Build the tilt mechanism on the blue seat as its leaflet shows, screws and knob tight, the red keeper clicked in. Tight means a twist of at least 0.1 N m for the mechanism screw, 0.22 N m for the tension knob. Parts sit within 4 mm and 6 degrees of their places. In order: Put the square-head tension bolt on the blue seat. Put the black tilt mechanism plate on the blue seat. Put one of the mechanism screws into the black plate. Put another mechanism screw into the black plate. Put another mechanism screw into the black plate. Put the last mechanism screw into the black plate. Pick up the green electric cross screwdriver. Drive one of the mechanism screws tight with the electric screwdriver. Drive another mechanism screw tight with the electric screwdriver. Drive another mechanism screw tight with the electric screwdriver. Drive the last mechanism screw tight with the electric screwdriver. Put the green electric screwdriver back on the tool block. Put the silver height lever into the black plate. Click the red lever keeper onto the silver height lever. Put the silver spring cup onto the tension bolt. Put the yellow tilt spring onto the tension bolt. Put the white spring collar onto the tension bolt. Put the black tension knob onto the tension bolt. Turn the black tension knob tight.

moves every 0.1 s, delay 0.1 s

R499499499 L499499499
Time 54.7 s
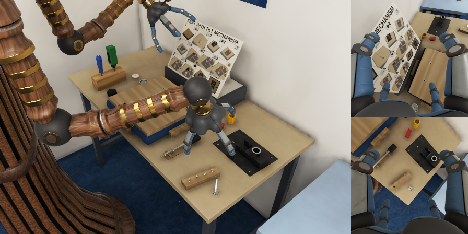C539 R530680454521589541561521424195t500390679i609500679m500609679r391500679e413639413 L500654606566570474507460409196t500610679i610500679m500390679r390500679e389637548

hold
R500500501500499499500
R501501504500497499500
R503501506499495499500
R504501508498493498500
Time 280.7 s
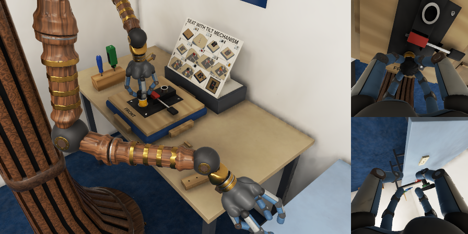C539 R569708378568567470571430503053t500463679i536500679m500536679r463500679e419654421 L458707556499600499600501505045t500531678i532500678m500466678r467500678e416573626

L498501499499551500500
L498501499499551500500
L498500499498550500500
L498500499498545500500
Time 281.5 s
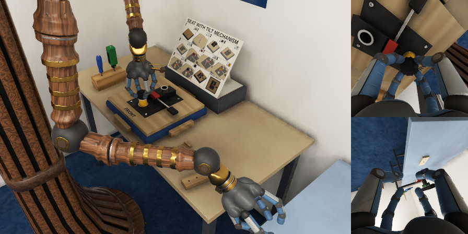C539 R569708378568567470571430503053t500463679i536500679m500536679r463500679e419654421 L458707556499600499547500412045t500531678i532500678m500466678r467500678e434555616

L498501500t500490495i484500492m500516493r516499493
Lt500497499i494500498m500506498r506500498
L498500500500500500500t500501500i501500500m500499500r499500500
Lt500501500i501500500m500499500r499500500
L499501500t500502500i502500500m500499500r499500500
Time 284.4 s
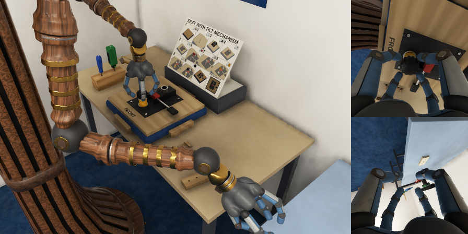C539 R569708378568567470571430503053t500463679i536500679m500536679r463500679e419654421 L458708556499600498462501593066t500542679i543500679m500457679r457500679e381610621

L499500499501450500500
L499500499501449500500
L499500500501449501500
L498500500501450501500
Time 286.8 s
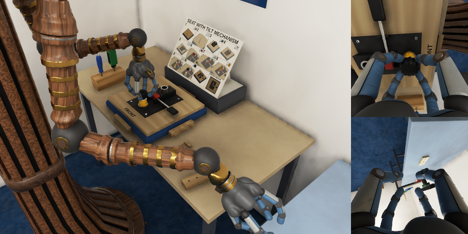C539 R569708378568567470571430503053t500463679i536500679m500536679r463500679e419654421 L458708556499600499483498402051t500535679i535500679m500465679r465500679e356651568

Lt500498499i496500498m500505498r505500498
Lt500493497i489500495m500515494r514500494
Lt500488494i481500491m500523490r522500490
Lt500486493i479500490m500524489r523500489
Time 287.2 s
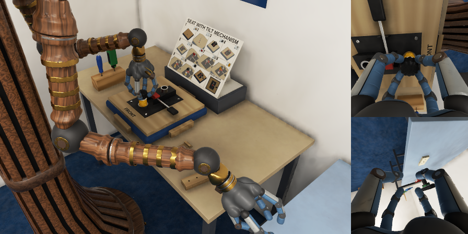C539 R569708378568567470571430503053t500463679i536500679m500536679r463500679e419654421 L458708556499600499483498402048t500533678i533500678m500466679r466500679e356651568

L499499499500503500500m499522490
L499499499500516500500
L498499500499531499500
L499499500499543499500r522499490
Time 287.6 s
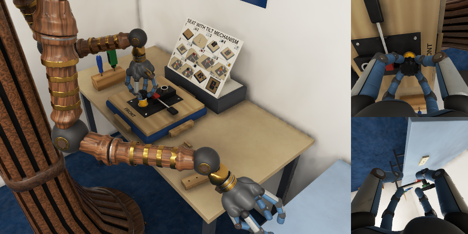C539 R569708378568567470571430503053t500463679i536500679m500536679r463500679e419654421 L458708556498600499466499406047t500533678i533500678m500466679r466500678e357648575

L499499500499551499500e511477550
L499499500498554499500
L499499500498554499500
L499499500498553499500
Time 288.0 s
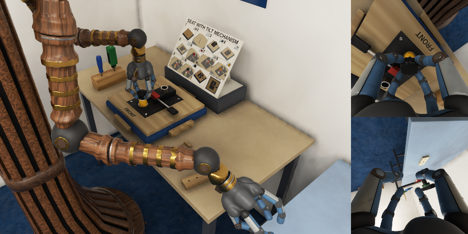C539 R569708378568567470571430503053t500463679i536500679m500536679r463500679e419654421 L458708556499600499410499456047t500533678i533500678m500466679r466500678e363637596

L499499499498553499500
L499499499498553499500
L499499499499554499500
L499499499499554500500
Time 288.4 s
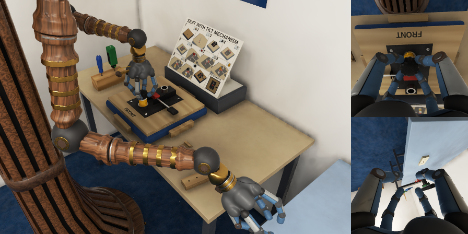C539 R569708378568567470571430503053t500463679i536500679m500536679r463500679e419654421 L458708556499600499407499536047t500533678i533500678m500466679r466500678e372623613

L500499499498553500500
L499499499498553499500
L499499499498553499500
L499499499498554500500
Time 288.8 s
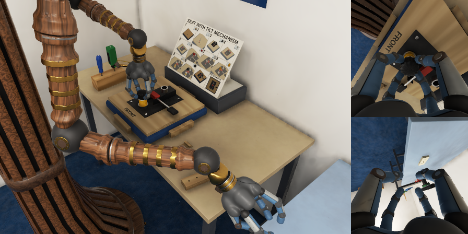C539 R569708378568567470571430503053t500463679i536500679m500536679r463500679e419654421 L458708556499600500463500593047t500533678i533500678m500467679r467501678e385607623

L499499499498554500500e533461513
L499499499498553500500
L499499499498553500500
L499499499498554499500
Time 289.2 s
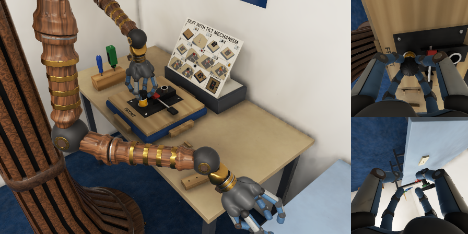C539 R569708378568567470571430503053t500463679i536500679m500536679r463500679e419654421 L458708556499600499542501591047t500533678i533500678m501467679r467500678e399590628

L499499499498554499500
L499499499499553500500i479498490m498522489
L499499499499553500500
L499499499498554500500
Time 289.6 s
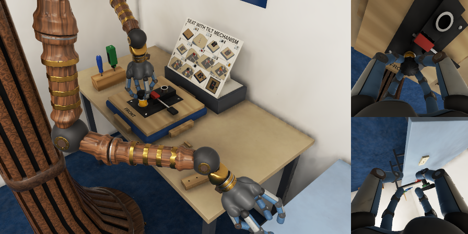C539 R569708378568567470571430503053t500463679i536500679m500536679r463500679e419654421 L458708556499600500595501530047t500533678i533500678m501466679r467500678e413576627

L499499499498554500500e533466488
L499499499499554499500
L499499499499552499500
L499499499499546500500
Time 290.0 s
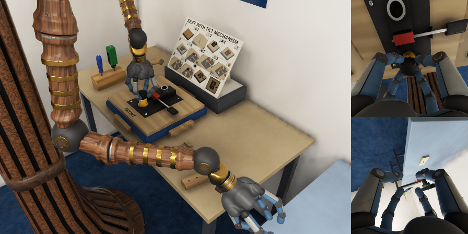C539 R569708378568567470571430503053t500463679i536500679m500536679r463500679e419653421 L458708556499600499587500451047t500533678i533500678m500466679r467500679e427562621

L499499499499538500500
L499499500499522500500
L499499500499507500500
hold
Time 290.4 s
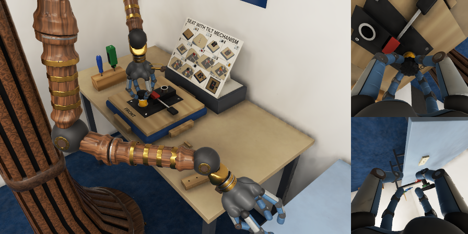C539 R569708378568567470571430503053t500463679i536500679m500536679r463500679e419653421 L458708556499600499556500417047t500533678i533500678m500466679r467500679e433556616

hold
Lt500494497i489499495m499512495r511500495
Lt500499500i499500500m500501500r501500500
Lt500501500i501500500m500499500r499500500
Lt500502500i501500500m500499500r499500500
